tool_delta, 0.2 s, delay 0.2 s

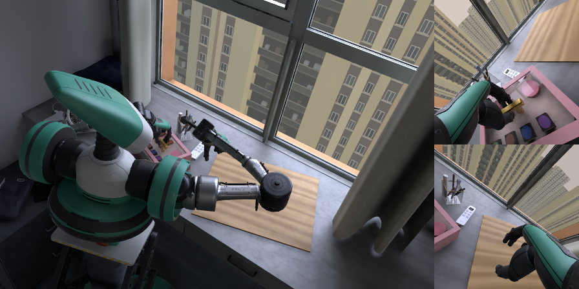R 109 1012 1059, 0 100 0, 63 0 77, 50, tips 15 14 125, 24 79 126, 7 79 125, -10 40 66, -21 39 60. L -105 1128 1231, 1 100 0, -81 1 -59, 12, tips 15 -33 125, 24 -60 126, 6 -60 125, -10 -40 66, -21 -39 60. Base. Camera 2046, 8 67 74, 99 -13 0

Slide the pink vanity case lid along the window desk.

R500500500500500500499t500501500i500499500m500500500r500500499l500500500 L500500500500500500488t503471487i497516494m500514493r500500497l500500498 B500500500
